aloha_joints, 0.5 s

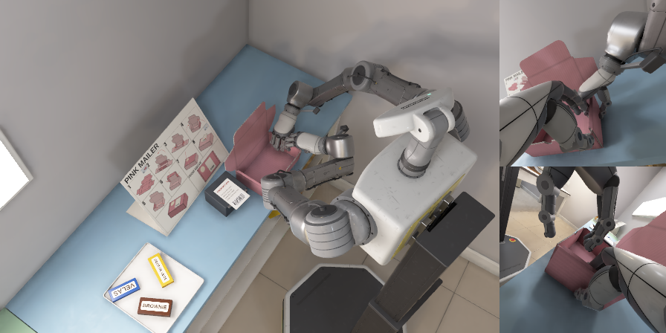R joints 61 30 -127 43 10 57 41, 601 -153 801, -5 18 -98, -26 95 19, 3, tips 17 40 133, 25 59 135, 6 59 135, -11 58 131. L joints 50 -5 -99 74 3 -100 137, 524 -165 875, 33 -5 -94, -84 -47 -27, 49, tips 13 -18 134, 25 -84 135, 7 -84 135, -12 -84 131. Torso joints 890. Base. Camera -158 733 2527, 38 -36 -85, -68 -74 1
[0.870, -0.090, -1.720, 1.292, 0.049, -1.743, 2.385, 0.48, 0.013, -0.018, 0.134, 0.025, -0.084, 0.135, 0.007, -0.084, 0.135, -0.012, -0.084, 0.131, 1.071, 0.518, -2.221, 0.746, 0.183, 0.993, 0.715, 0.03, 0.017, 0.040, 0.133, 0.025, 0.059, 0.135, 0.006, 0.059, 0.135, -0.011, 0.058, 0.131, 0.890, 0.000, 0.000, 0.000]

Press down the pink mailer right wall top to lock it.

[0.869, -0.093, -1.722, 1.290, 0.048, -1.743, 2.386, 0.47, 0.013, -0.018, 0.133, 0.025, -0.084, 0.135, 0.007, -0.084, 0.135, -0.012, -0.084, 0.131, 1.072, 0.526, -2.217, 0.759, 0.181, 0.987, 0.710, 0.00, 0.017, 0.075, 0.115, 0.019, 0.033, 0.121, 0.006, 0.049, 0.130, -0.012, 0.051, 0.128, 0.891, 0.000, 0.000, 0.000]
